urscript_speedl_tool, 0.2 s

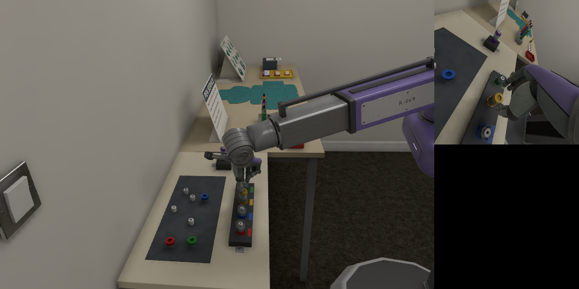R 47 584 857, 0 100 0, 29 0 96, 40, tips 14 20 122, 24 75 123, 7 75 123, -8 32 78, -18 32 70. Base. Camera 671, -3 46 89, 100 6 0

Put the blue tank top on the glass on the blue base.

speedl(in_tool([0.025, -0.004, 0.000, 0.03, -0.02, -0.52]), a=5)
rq_move(144)
set_thumb([0.000, 0.000, 0.000])
set_index([0.000, 0.000, 0.000])
set_middle([-0.005, 0.006, 0.000])
set_ring([0.000, 0.000, 0.000])
set_little([0.000, 0.000, 0.000])
set_base([0.000, 0.000, 0.00])
